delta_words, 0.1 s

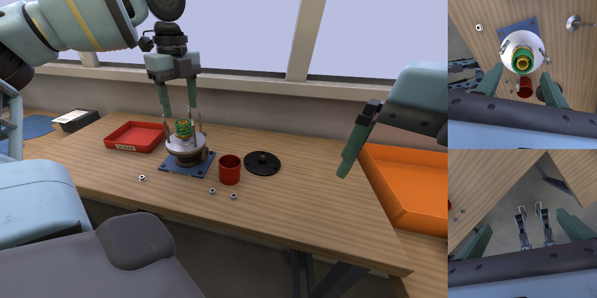R 196 150 128, 0 100 0, 70 0 -71, 110. L -109 177 429, 0 100 0, 72 0 70, 64. Camera 357, 0 58 81, 100 0 0

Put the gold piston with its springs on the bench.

R right 0 L down 6 tipaway 0
